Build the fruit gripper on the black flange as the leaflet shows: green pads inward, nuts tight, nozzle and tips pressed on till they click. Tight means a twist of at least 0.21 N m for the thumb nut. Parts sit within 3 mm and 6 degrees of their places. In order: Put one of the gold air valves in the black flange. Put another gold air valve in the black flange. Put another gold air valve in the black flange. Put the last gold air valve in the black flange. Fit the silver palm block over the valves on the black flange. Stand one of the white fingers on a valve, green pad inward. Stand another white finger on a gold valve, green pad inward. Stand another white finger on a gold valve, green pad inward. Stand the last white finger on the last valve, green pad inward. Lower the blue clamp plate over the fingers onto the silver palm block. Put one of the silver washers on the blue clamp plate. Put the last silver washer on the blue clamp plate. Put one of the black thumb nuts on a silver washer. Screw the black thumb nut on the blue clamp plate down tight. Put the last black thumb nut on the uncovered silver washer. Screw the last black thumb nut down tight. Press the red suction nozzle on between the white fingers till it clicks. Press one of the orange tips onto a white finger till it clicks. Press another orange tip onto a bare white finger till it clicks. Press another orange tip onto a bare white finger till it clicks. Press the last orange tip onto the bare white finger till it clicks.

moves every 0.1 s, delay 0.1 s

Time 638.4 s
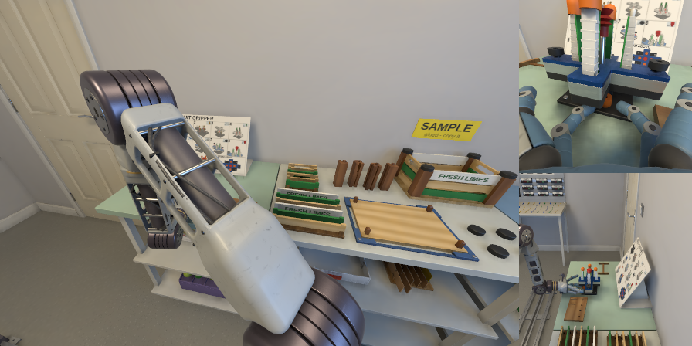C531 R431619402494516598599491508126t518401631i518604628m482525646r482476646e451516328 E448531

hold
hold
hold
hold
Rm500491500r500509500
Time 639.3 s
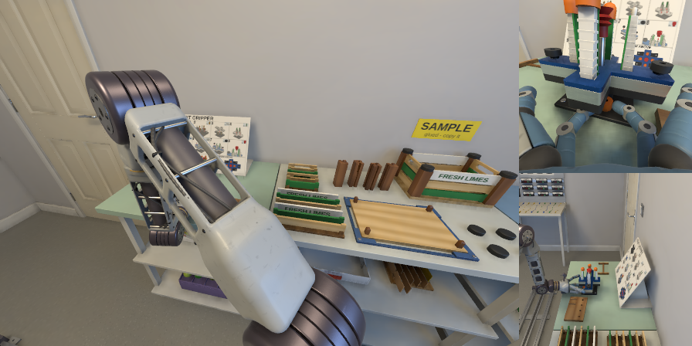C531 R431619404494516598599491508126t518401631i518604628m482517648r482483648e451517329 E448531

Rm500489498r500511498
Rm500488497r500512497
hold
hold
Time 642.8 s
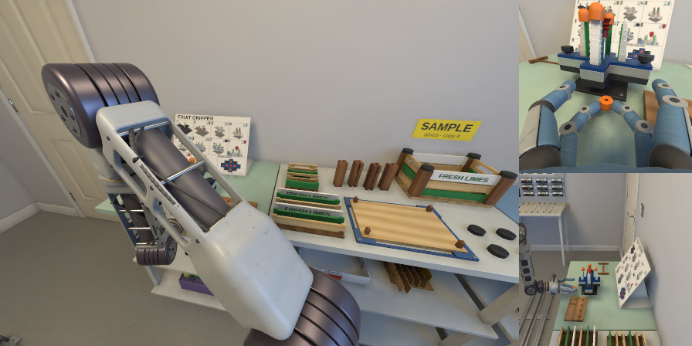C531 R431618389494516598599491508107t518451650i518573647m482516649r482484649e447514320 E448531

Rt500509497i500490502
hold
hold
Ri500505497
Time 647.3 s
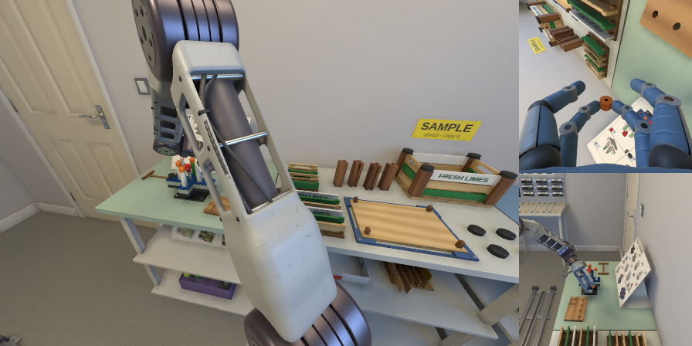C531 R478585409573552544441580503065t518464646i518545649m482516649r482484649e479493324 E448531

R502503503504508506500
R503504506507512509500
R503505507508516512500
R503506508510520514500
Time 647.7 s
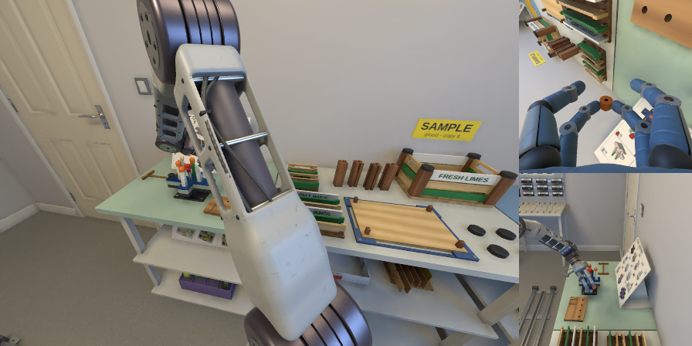C531 R479586410573557538434574516065t518464646i518545649m482516649r482484649e479494325 E448531

R502507509512523516500
R500508508513525516500
R499508507513525516500
R497510507512525516500
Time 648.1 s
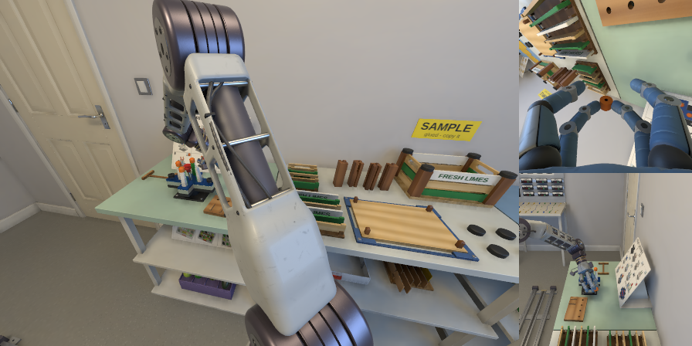C531 R479590413570568524431553550065t518464646i518545649m482516649r482484649e480497330 E448531

R496509508512526515500
R494510509511527515500
R493509509511527514500
R492509510511527514500
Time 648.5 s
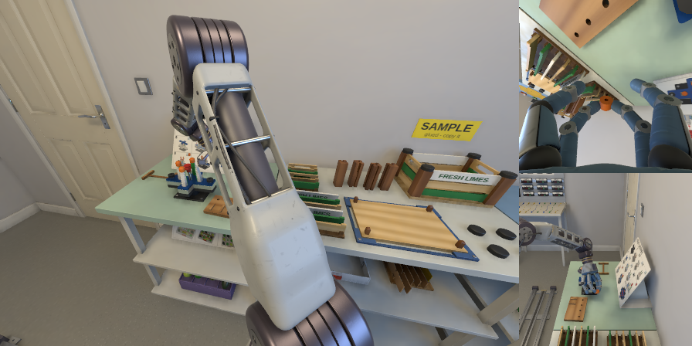C531 R477594417559580511450526583065t518464646i518545649m482516649r482484649e482501337 E448531

R491510511510528514500
R490510512510528513500
R490510513509528513500
R488510515508528513500
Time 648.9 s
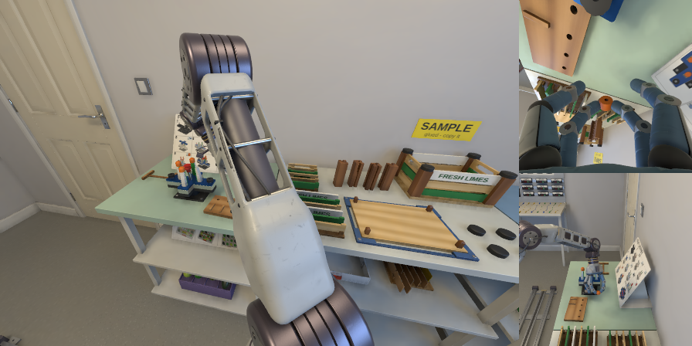C531 R472599421545589501485507599065t518464646i518545649m482516649r482484649e483505343 E448531

R488511516508529513500
R486513517507529512500
R486513518506529512500
R486515519505528511500
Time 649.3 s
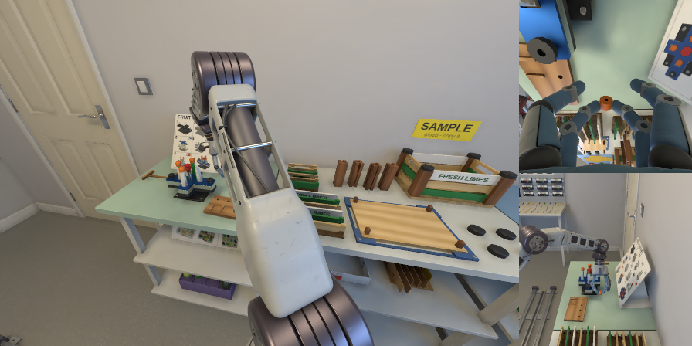C531 R467603427530595495521498598065t518464646i518545649m482516649r482484649e484510348 E448531

R487515519505526511500
R488518518504523509500
R489519516503520508500
R490521513502514506500
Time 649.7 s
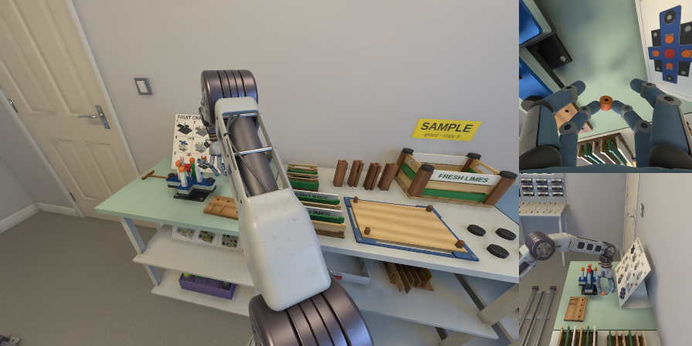C531 R460611435513599492557499582065t518464646i518545649m482516649r482484649e486519356 E448531

R493519510501509504500
R495516506501505502500
R497511503
R499506501
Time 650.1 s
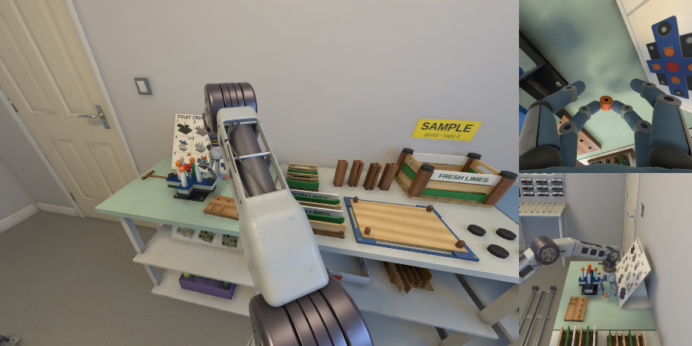C531 R458617438509599493564500577065t518464646i518545649m482516649r482484649e485524359 E448531

hold
hold
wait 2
R500505500
R500509500
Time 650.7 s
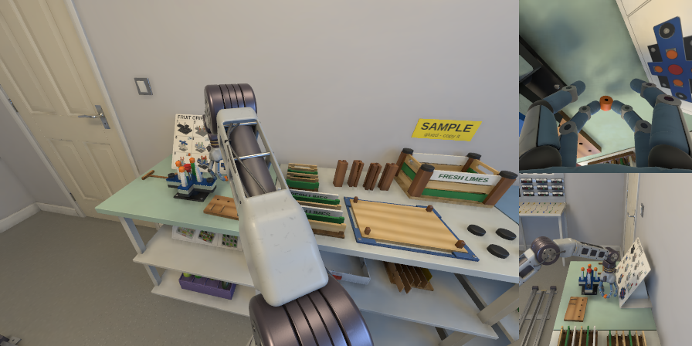C531 R458618438509599493564500577065t518464646i518545649m482516649r482484649e485524359 E448531

R500512500
R500509500
R500507500
R500505500
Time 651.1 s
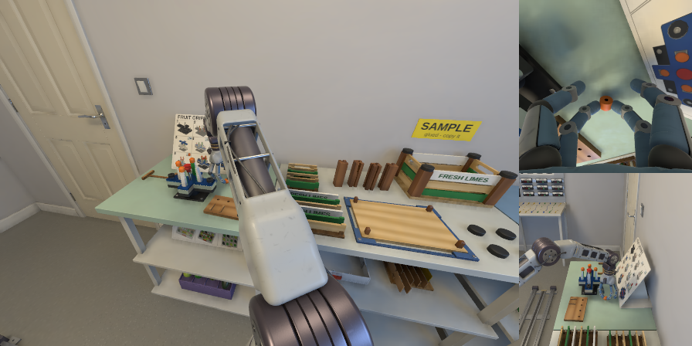C531 R458623438509599493564500577065t518464646i518545649m482516649r482484649e485526360 E448531

hold
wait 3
R500500500
hold
hold
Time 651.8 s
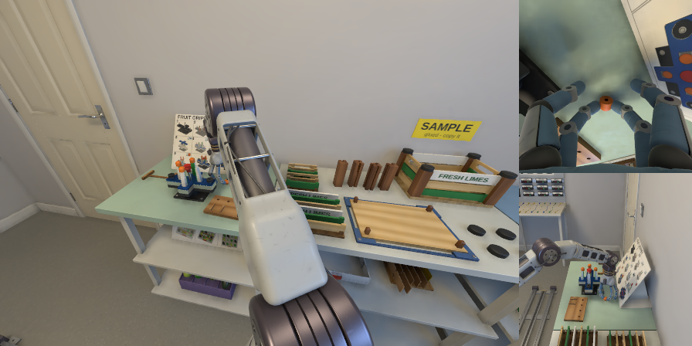C531 R458623438509599493564500577065t518464646i518545649m482516649r482484649e485526360 E448531

Rt500507500i500494498m500508500r500492500
Ri500488499m500510500r500490500
Ri500488498m500509499r500491499
Ri500490498m500507499r500493499
Rm500502499r500498499
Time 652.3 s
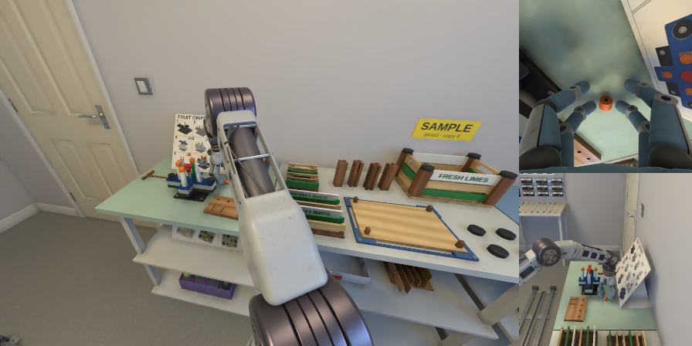C531 R458623438509599493564500577046t518470646i518532647m482525648r482475648e485526360 E448531

Rm500500499r500500499
Ri500499500
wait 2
R500496499502501503500
R501492499505501506500
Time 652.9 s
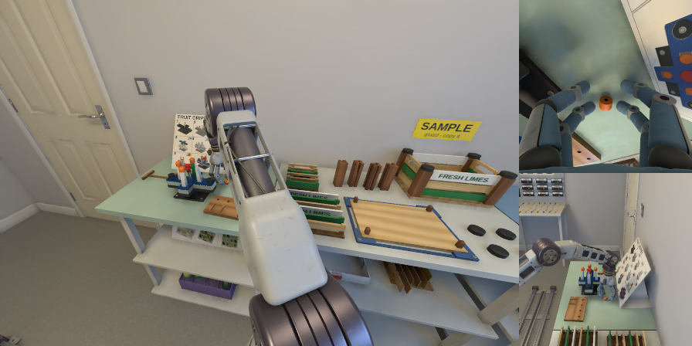C531 R458623438507600494564500576043t518471646i518530646m482524647r482476647e485525360 E448531

R503489498508501509500
R503491497510501511500
R504491496513501514500
R504492495516502516500
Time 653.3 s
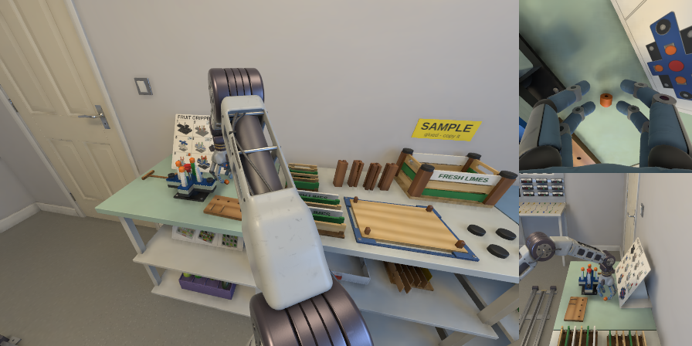C531 R458619437495600505565500576043t518471646i518530646m482524647r482476647e489516355 E448531

R505493495517502517500
R505495494516502517500
R505497496514501515500
R504497496512501512500
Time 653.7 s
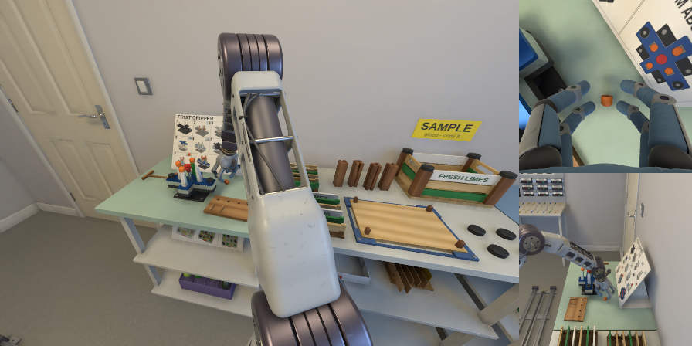C531 R459617436472592527568499574043t518471646i518530646m482524647r482476647e497504346 E448531

R503499497509501510500
R503498498507501508500
R502500498506501507500
R502499498506501507500
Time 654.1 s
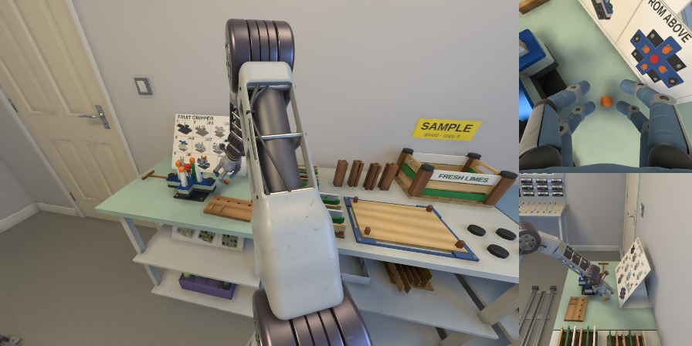C531 R461616435460583539569499572043t518471646i518530646m482524647r482476647e502499343 E448531

R501499498506500507500
R501499499507500506500
R501499498507500507500
R503500498507501507500
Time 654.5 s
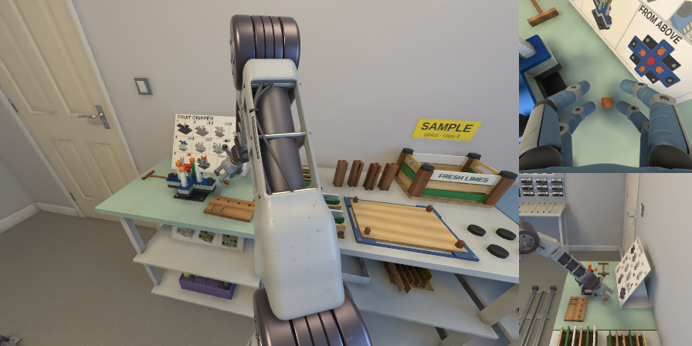C531 R461615435454576546570499572043t518471646i518530646m482524647r482476647e503498342 E448531

R503500498507501508500
R502500498508501508500
R503501498509501509500
R504502498509501509500
